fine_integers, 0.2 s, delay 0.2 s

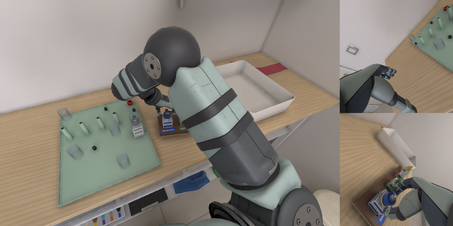R 490 -268 104, 0 0 -100, -34 -94 0, 42, tips 12 12 104, 20 67 105, 5 66 105, -8 34 55. L 457 327 203, 0 0 -100, -100 0 0, 81, tips 13 10 103, 18 -89 104, 3 -89 105, -11 -90 102. Base. Head -33 48. Camera 121 -42 597, 55 -36 -75, -54 -84 0
48953,-26841,10412,30940,-5443,-6,4221,1224,1175,10408,1987,6686,10527,513,6626,10536,-849,3371,5500,45735,32656,20336,22198,-22204,-20,8060,1262,1027,10332,1775,-8898,10428,336,-8947,10526,-1055,-9014,10208,0,0,0,-5742,8448

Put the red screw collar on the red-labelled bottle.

52982,-25433,14033,31500,-658,-2,4257,1159,1150,10409,2046,6718,10531,510,6647,10541,-849,3413,5489,45691,32643,20359,22197,-22201,-11,8060,1259,1026,10332,1776,-8897,10428,336,-8946,10526,-1057,-9014,10208,0,12,-2,-5742,8448
